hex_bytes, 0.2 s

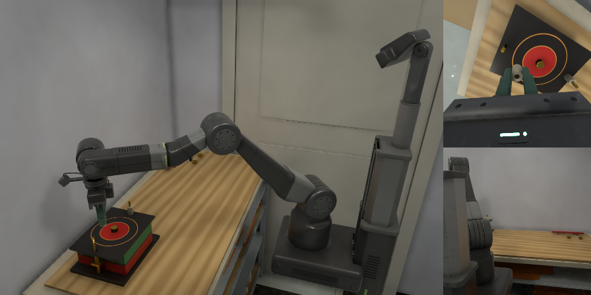R -366 683 922, 1 100 1, -24 0 97, 19. Base. Camera 896, 0 43 90, 100 0 0

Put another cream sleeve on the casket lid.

93C6E886C808815753FFF800800800
